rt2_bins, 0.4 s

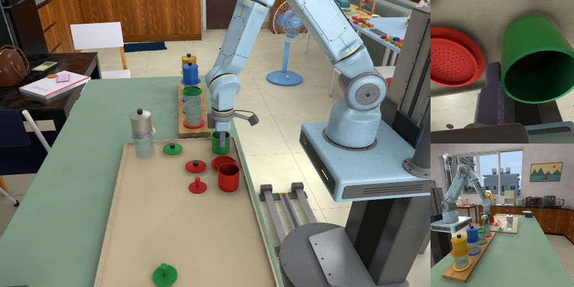R 472 13 873, 0 -1 -100, -2 -100 1, 57. Base. Camera 587 881 1428, -9 -84 -54, -99 11 0

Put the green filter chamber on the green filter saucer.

0 132 115 164 128 128 128 87 128 128 128
